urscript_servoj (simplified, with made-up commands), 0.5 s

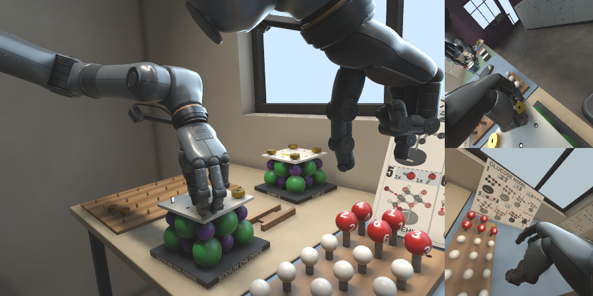R joints 47 111 -71 133 46 -48 86, 502 -400 243, 0 0 -100, 92 -40 0, 40, tips 17 8 124, 27 84 125, 6 44 75, -13 40 67. L joints 61 31 -74 103 78 -52 -20, 440 -127 130, 0 2 -100, 15 99 2, 27, tips 17 -25 123, 25 -68 124, 6 -69 124, -13 -41 62. Torso joints 734. Base. Camera 174 -570 329, 57 80 -20, 80 -59 -8
right: servoj([0.8190, 1.9369, -1.2332, 2.3165, 0.8055, -0.8447, 1.5016])
right: rq_move(150)
right: set_thumb([0.017, 0.008, 0.124])
right: set_index([0.027, 0.084, 0.125])
right: set_middle([0.006, 0.044, 0.075])
right: set_ring([-0.013, 0.040, 0.067])
left: servoj([1.0666, 0.5330, -1.2990, 1.8026, 1.3535, -0.9073, -0.3405])
left: rq_move(183)
left: set_thumb([0.017, -0.025, 0.123])
left: set_index([0.025, -0.068, 0.124])
left: set_middle([0.006, -0.069, 0.124])
left: set_ring([-0.013, -0.041, 0.062])
set_torso([0.734])
set_base([0.000, 0.000, 0.0000])

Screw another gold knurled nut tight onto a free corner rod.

right: servoj([0.8201, 1.9352, -1.2324, 2.3165, 0.8054, -0.8483, 1.5015])
right: set_ring([-0.013, 0.041, 0.067])
left: servoj([0.8050, 0.4729, -1.2944, 1.9654, 0.4402, -1.1430, 0.8100])
left: rq_move(207)
left: set_thumb([0.017, -0.029, 0.123])
left: set_index([0.025, -0.063, 0.124])
left: set_middle([0.006, -0.066, 0.125])
left: set_ring([-0.013, -0.041, 0.066])
